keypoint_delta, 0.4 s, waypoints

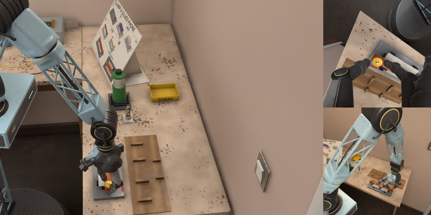R -145 1185 1011, 0 100 2, -61 -1 79, 36, tips 0 -31 176, 30 124 157, 0 29 178, -30 124 157. Camera 2114, 2 64 77, 100 -4 0

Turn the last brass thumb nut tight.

R500504500505499537494500464t500506500i500500500m500494500
